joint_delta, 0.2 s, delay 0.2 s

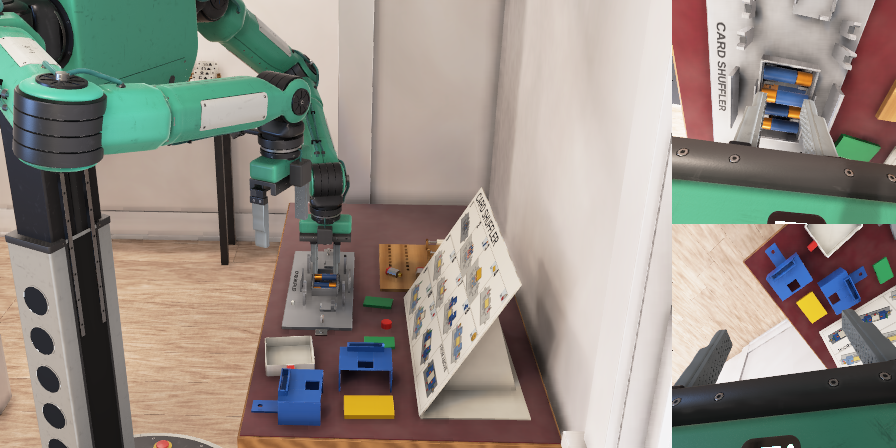R joints 87 36 -97 116 -96 83 -99, 489 -107 352, 0 0 -100, 0 100 0, 110. L joints 6 56 -53 113 38 -71 -14, 339 315 49, 0 0 -100, 90 43 0, 34. Torso joints 869. Base. Camera 1129 -1153 902, -42 81 -41, 89 46 0

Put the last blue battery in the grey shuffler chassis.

L499496498494497503498490 B500500500
